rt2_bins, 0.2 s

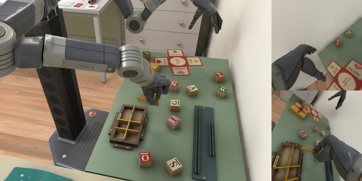R 454 -226 98, 10 -4 -99, 31 95 -1, 0, tips 14 38 124, 23 50 126, 7 53 125, -10 42 57, -22 41 51. L 562 219 173, 0 0 -100, -100 0 0, 96, tips 15 12 123, 21 -106 124, 4 -106 125, -13 -107 122, -28 -104 102. Base. Camera 589 -789 626, -25 72 -65, 95 32 -1

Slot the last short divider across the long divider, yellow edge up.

0 110 123 125 127 126 158 255 128 128 128 128 128 128 128 128 128 128 128 128 128 128 128 128 128 128 128 128 128 0 128 128 128 128 128 128 128 128 128 128 128 128 128 128 128 128 128 128
